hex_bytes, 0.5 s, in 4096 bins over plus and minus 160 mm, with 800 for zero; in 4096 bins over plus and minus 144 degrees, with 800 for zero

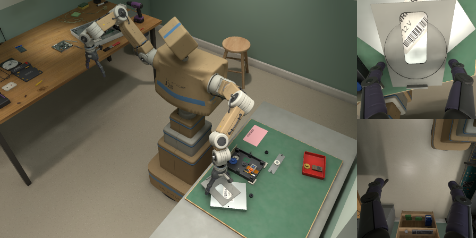R -525 1119 1557, 0 100 0, 80 0 -60, 126, tips 0 -74 146, 0 74 147. L 171 1336 880, 0 100 0, -79 0 -61, 126, tips 0 73 146, 0 -73 147. Base. Camera 1386, -1 70 71, 100 2 0

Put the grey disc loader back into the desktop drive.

8008008008008008000008008008008008008008008008008008008002EE8007687FF80088C7FF800800800
